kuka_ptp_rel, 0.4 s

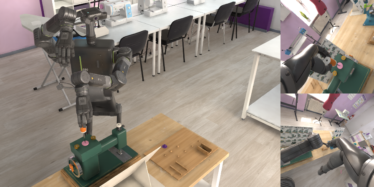R joints 131 2 -79 50 -94 101 -132, 504 7 667, 0 1 -100, 100 0 0, 96, tips 15 -12 123, 21 106 124, 4 106 125, -13 107 122, -28 104 102. L joints 86 -1 -41 48 21 -94 42, 676 80 406, 0 0 -100, -96 -27 0, 22, tips 15 -29 124, 24 -66 125, 7 -65 125, -10 -43 56, -22 -41 51. Torso joints 372. Base. Camera 1805 440 1280, -85 -5 -52, -6 100 -1

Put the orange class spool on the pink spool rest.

L: PTP_REL {A1 -1.07, A2 0.57, A3 -0.52, A4 1.38, A5 0.17, A6 0.02, A7 0.60}
L: GRIP(6.7)
